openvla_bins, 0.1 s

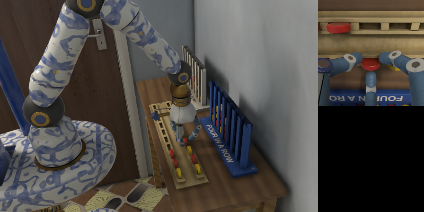R 86 112 963, 10 83 54, 31 -54 78, 31, tips 0 -23 146, 20 11 147, -20 12 146. Base. Camera 1425, -9 -83 -54

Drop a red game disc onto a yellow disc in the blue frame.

128 129 129 128 128 128 28 128 127 128 128 128 127 128 128 127 128 128 128
